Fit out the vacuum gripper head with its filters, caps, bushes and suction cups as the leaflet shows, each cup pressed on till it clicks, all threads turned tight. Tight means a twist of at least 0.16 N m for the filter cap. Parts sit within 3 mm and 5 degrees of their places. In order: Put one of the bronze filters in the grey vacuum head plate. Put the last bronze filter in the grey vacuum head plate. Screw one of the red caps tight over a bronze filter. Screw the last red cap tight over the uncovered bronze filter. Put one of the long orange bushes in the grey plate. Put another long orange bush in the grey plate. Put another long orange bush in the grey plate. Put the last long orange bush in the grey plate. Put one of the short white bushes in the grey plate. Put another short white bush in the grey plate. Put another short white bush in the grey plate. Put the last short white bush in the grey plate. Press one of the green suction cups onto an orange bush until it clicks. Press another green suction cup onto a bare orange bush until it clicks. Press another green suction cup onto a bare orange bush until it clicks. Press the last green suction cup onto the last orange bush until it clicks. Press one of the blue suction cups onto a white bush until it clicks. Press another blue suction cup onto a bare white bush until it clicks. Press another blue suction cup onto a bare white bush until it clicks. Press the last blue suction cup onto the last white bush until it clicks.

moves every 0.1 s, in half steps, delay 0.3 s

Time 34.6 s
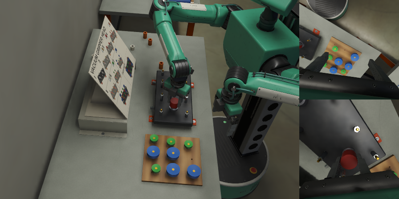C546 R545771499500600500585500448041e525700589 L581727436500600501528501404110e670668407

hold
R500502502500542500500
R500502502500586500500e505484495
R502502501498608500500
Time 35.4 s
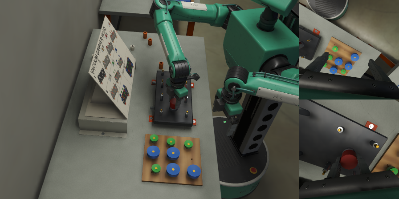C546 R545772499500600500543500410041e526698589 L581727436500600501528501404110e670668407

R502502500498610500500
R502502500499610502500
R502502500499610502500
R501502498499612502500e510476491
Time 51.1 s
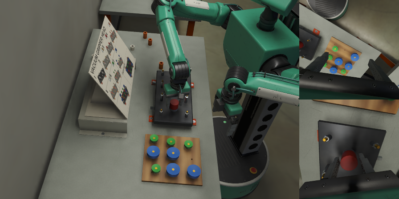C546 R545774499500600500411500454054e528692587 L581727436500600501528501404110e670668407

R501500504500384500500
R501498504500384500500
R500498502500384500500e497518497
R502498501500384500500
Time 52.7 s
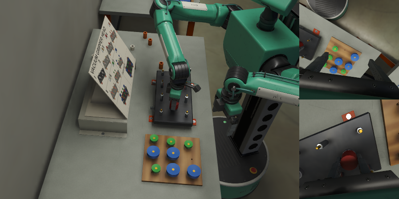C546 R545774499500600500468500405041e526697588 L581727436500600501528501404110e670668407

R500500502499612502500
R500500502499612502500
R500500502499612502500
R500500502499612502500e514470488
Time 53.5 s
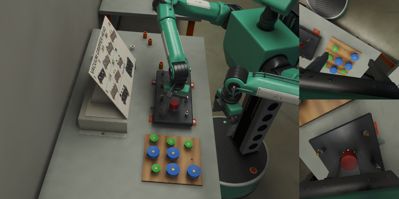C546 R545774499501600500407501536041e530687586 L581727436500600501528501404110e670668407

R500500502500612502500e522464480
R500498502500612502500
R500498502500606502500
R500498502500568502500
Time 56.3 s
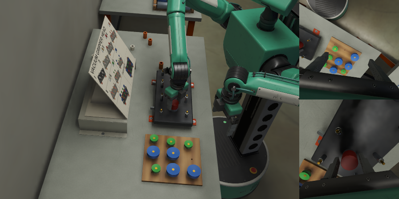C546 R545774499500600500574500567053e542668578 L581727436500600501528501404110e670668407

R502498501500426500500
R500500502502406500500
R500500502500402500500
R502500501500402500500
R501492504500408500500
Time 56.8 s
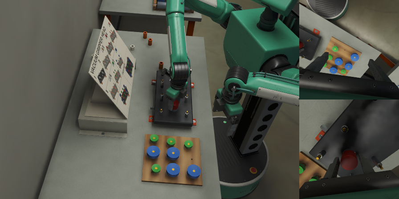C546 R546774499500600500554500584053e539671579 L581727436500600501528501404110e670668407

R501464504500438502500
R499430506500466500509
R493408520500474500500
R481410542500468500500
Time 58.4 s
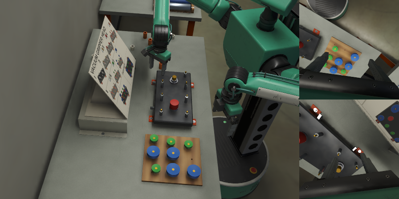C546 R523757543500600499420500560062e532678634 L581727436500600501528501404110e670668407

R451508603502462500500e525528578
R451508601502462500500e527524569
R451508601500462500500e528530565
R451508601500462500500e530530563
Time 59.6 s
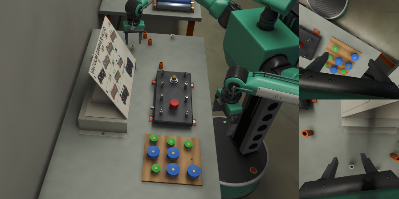C546 R490762605500600500402500483062e549697678 L581727436500600500528501404110e670668407

R450508599502462500500
R451508601502462501500e506506507
R451506601500462502500
R452508598500462500500
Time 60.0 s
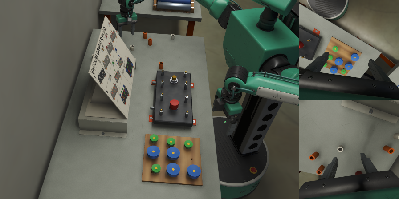C546 R480764626500600499410500457062e553701684 L581727436500600500528500404110e670668407

R454520596502462500500
R457534587502462501500
R471548559500470502500
R486552528500480502500
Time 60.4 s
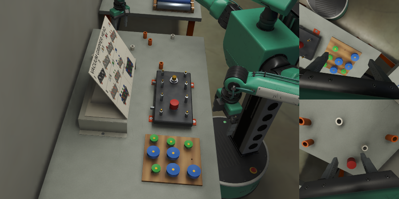C546 R469766647500600499425500434062e554704686 L581727436500600500528500404110e670668407

R496534507500490502500
hold
hold
hold
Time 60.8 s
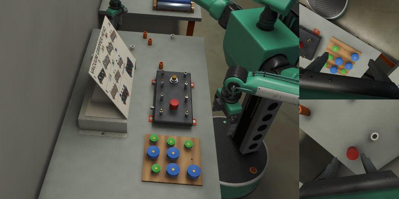C546 R462776661500600500441500419062e552708684 L581727437500600500528500404110e670668407

hold
hold
R496504499
R489510497
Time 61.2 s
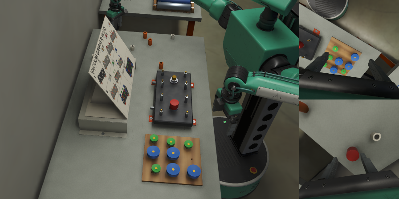C546 R462777661499600500441499419062e552708684 L581727437500600500528500404110e670668407

R486512495
R488514495500498500500
R494530499
R498544500
R502542501e489508490
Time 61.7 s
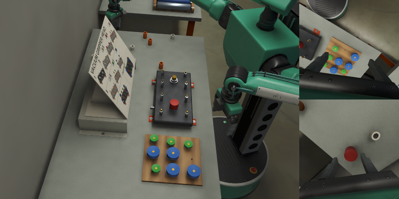C546 R459779660500600500441500419062e550709682 L581727436500600500528500404110e670668407

R502528500
R502512500
hold
hold
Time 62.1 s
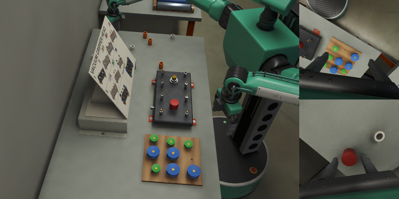C546 R459787660500600500442500419062e548711680 L581727437500600500528500404110e670668407

R504498499500500500470
hold
hold
hold
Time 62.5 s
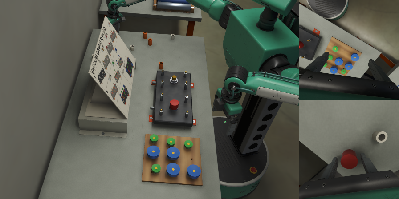C546 R459788660500600500442499419062e548711680 L581727437500600500528500404110e670668407

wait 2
R510470489500496500500
R520444474500490500500
R541442449500480500500
R560462427500470500500
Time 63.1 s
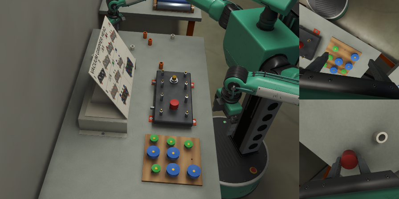C546 R459789660500600500442499419041e548711680 L581727436500600500528500404110e670668407

R568476415500464500500
R569480413500462498500
R569482413500464498500e507488504
R571482411500464498500e502486500
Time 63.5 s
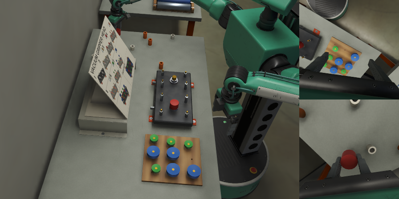C546 R466779650499600500453500412041e553708685 L581727436500600500528500404110e670668407

R571484411500464498500e500490498
R571484413500464498500e494490493
R569484413500464500500e491486490
R569482413498462500500
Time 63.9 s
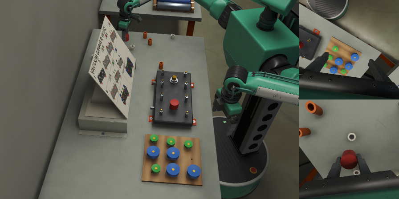C546 R480776632499600500478500402041e555706687 L581727436500600500528500404110e670668407

R569482413498462499500
R569484413500464498500
R569484413500464498500
R569484413500464498500e468480461
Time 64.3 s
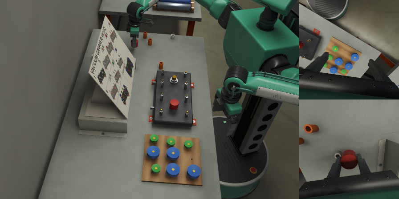C546 R494772614499600500504500400041e554704686 L581727436500600500528500404110e670668407

R569482413500464500500e467474457
R571482413500464500500e463476449
R570482415500464500500e462476446
R568484415500464498500e460478440
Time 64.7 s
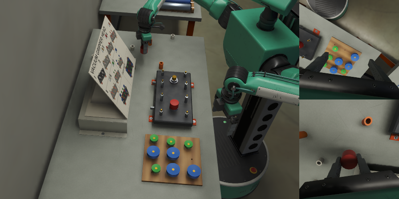C546 R508769596500600500530500405041e549701680 L581727436500600500528500404110e670668407

R568484415498464499500e462474431
R570484415498464499500
R570482415498464500500
R572482414500464500500
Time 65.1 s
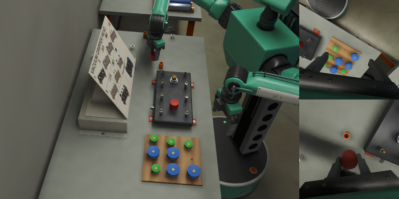C546 R523766578499600501554501416041e541695668 L581727436500600500528500404110e670668407

R570484415500464500500e466478403
R566490418500464500500e470480404
R551506438500472498500e477494423
R534520461500480498500e483506449
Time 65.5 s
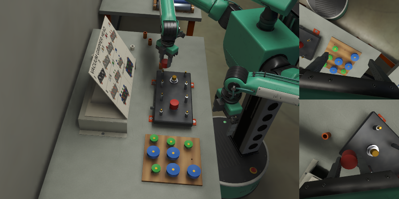C546 R537763560499600500574501432041e533691652 L581727436500600500528500404110e670668407

R517518484498490499500
hold
hold
hold
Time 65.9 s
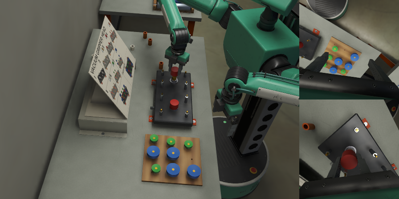C546 R548764546500600501586500449041e528688635 L581727436500600501528501404110e670668407

hold
hold
hold
R499498504
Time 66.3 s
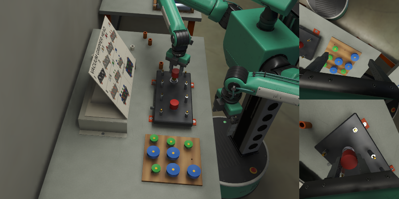C546 R548765546500600500587500451041e528689635 L581727436500600500528501404110e670668407

hold
R501500504
hold
hold
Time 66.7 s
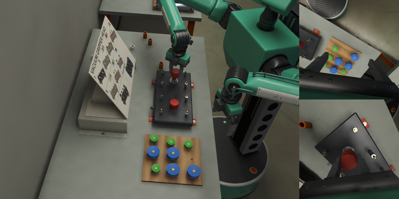C546 R548765546500600500587500450041e528689635 L581727436500600501528501404110e670668407

R499506502
R499514502
R499520502
R500524502
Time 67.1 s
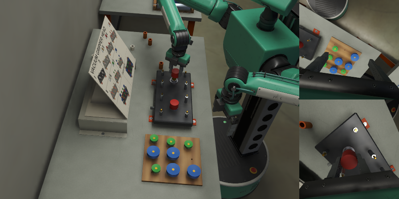C546 R548765546500600500587500450041e528689635 L581727436500600501528501404110e670668407

R500520502
R500514502
R502510501
R503508503
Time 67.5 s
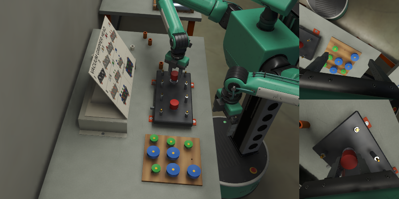C546 R547770546500600500587500450041e527692634 L581727436500600501528501404110e670668407

hold
hold
R502502501500544500500e501494494
R502502501500588500500
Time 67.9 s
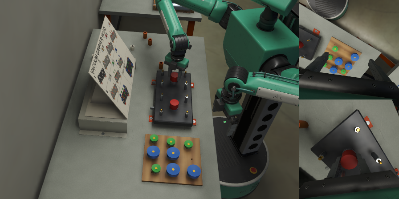C546 R547772546500600500587500450041e527693634 L581727436500600501528501404110e670668407

R502502501500608500500e503486495
R502502501500610500500
R502502501500610502500
R502502501500610502500e501486496
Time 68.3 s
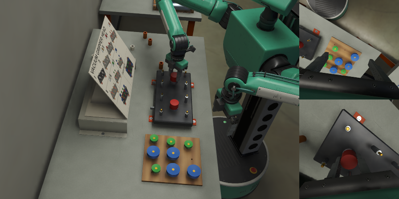C546 R547772546500600500553500415041e527691633 L581727436500600501528501404110e670668407

R502502501500610500500
R502502501500610500500e504480493
R502502501500612502500
R502502501500610502500
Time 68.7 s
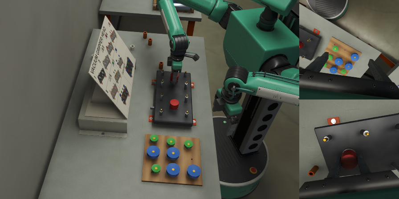C546 R547772546500600500478500402041e528688633 L581727436500600500528501404110e670668407

R502502501498610500500e506482492
R502502501498610500500
R502502500500612500500
R502502500500610500500e503484489
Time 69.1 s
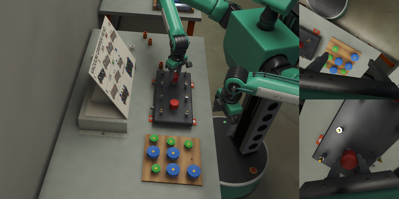C546 R547772546500600500415500447041e529684632 L581727436500600501528501404110e670668407

R502502500499610502500
R502502500499610502500e507478488
R502502500500610502500
R500502500500610502500e507478488
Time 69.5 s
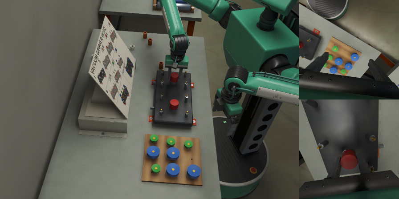C546 R547772546500600500401500513041e530681631 L581727436500600500528500404110e670668407

R500502500499612502500
R500502500500612502500e509476485
R500502500500610502500e512470481
R500502502500610502500
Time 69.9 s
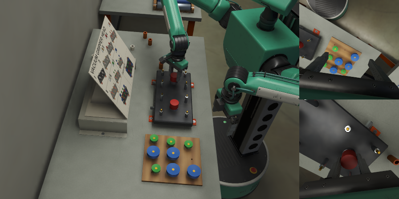C546 R548772546500600500447500585041e532676628 L581727436500600501528501404110e670668407

R500502502500610502500e514470480
R500502502500610500500
R500502502500610500500
R500502502500604502500e517470475
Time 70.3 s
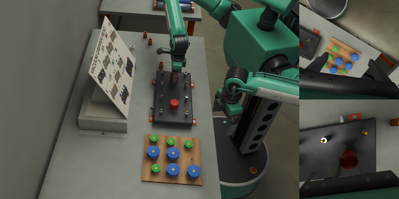C546 R548772546500600500523500597041e535670626 L581727436500600501528501404110e670668407

R500502502500566502500
R500502502500526500500
hold
hold
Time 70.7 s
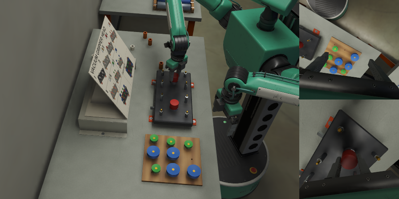C546 R548772546500600500577500564041e537665623 L581727436500600501528501404110e670668407

R500498502
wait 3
R500500502500500500512
R500502502500494500500
R500502502500456500500
R502500501500414500500
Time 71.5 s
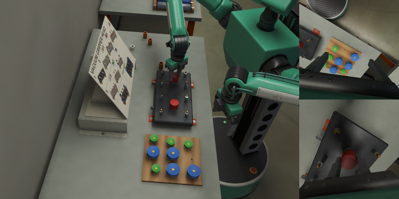C546 R547772546500600500580500560041e538664622 L581727436500600501528501404110e670668407

R503500503500390500500
R501500504500386500500e483532516
R501500504500386500500
R500498502500386500500
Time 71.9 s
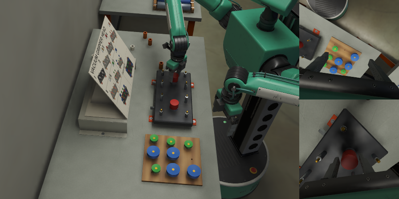C546 R547773546500600500558500582053e536667624 L581727436500600501528501404110e670668407

R502498501500386500500e486528512
R500498502500388500500
R502500501500386500500
R501500504500386500500e490526511
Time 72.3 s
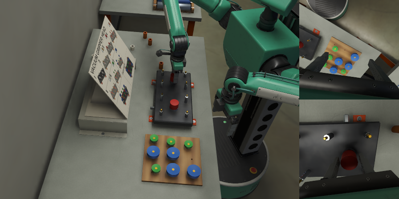C546 R547773546500600500480500598053e533674627 L581727436500600501528501404110e670668407

R501500504500386500500
R502498501500386500500
R502500501500386500500e493522504
R500498502500388500500
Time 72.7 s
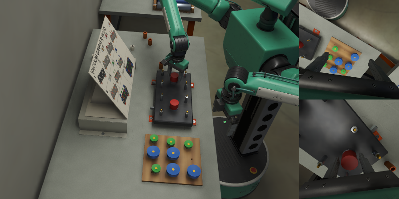C546 R547773546500600501415500552053e531679629 L581727436500600501528501404110e670668407

R500498502500386498500
R501500504500386498500e495520505
R500500502500386500500
R502498501500386500500
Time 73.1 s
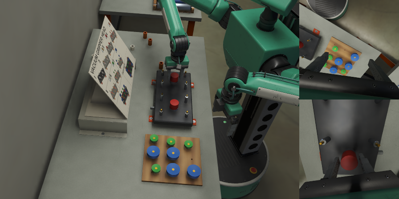C546 R547773546499600500404499474053e529683631 L581727436500600501528501404110e670668407

R502498501500386500500e495520503
R500500502500386500500
R501500504500386500500
R501498504500394500479e497514503
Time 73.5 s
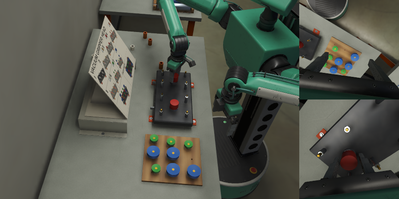C546 R548773546500600500454500411053e528687632 L581727436500600501528501404110e670668407

R502498501500432500500
R502500501500480500500
R502500501500540500500
R502500501500588500500
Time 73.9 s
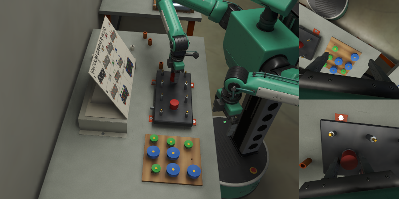C546 R547773546500600500531500405042e527691633 L581727436500600501528501404110e670668407

R502500501500612500500e504484493
R502500501500618500500
R502500501500618500500
R502500501500616500500e504482493
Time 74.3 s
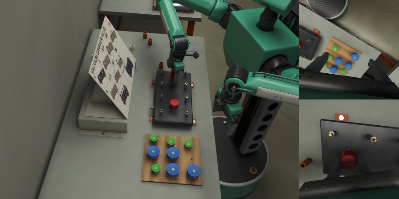C546 R547773546500600500503500400041e528689633 L581727436500600501528501404110e670668407

R502500501500616500500
R502500501500618502500
R502500501500616500500e506478490
R502500501498616500500
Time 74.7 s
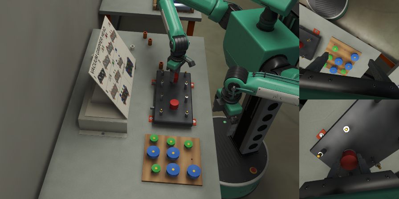C546 R547773546500600500435500424041e528687632 L581727436500600501528501404110e670668407

R502500501500616502500
R502500501500618500500e506482490
R502500501499616502500
R502500501500616502500
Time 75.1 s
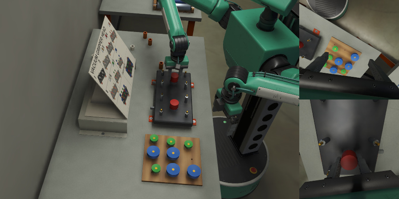C546 R547773546500600500400500497041e530682630 L581727436500600500528501404110e670668407

R500500502500618500500e509476487
R500500502500618502500
R500500502500616502500
R500500502500616502500e511474485
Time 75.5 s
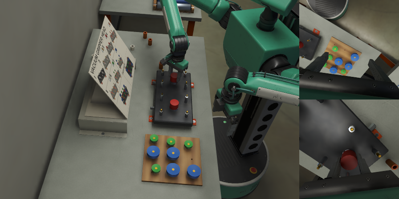C546 R547773546500600500431500573041e531678629 L581727436500600501528501404110e670668407

R500500502500618502500
R500500502500618502500e516468480
R500500502500616502500
R500500502500608502500
